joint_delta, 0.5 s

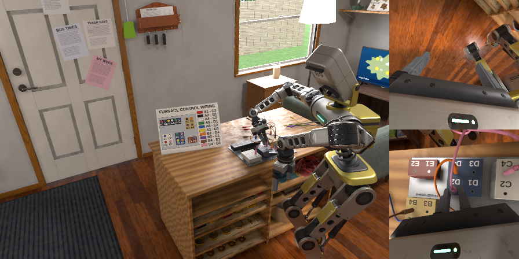R joints 54 84 -83 99 115 -79 -123, 267 -367 59, -36 46 -81, 79 61 0, 20. L joints -49 137 40 130 -79 58 -155, 331 190 170, 0 0 -100, -72 -70 0, 110. Torso joints 359. Base. Camera 703 1233 990, 1 -89 -45, -100 1 -5

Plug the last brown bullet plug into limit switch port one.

R534526538510512434517499 L499500500500500500500500 B500500500
